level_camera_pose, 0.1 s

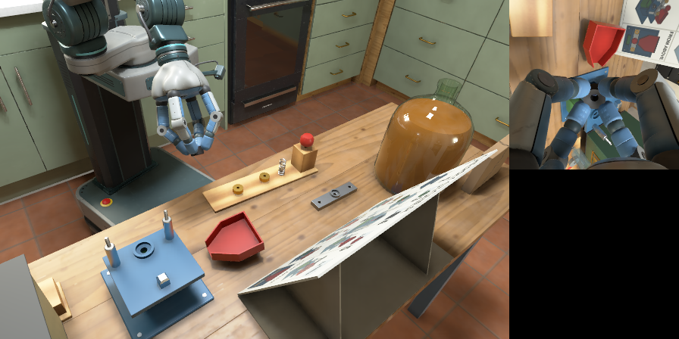R -95 430 554, 28 77 -57, -19 -54 -82, 20, tips 0 -19 157, 20 0 157, 0 20 157, -20 0 157. Base. Camera 1354, 3 66 75, 100 -5 0
R476607388528577443481446418020t500500500i500500500m500500500r500500500 B500500500

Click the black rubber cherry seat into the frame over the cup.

R472599387530570436482438424005t500506497i488500494m500488494r512500494
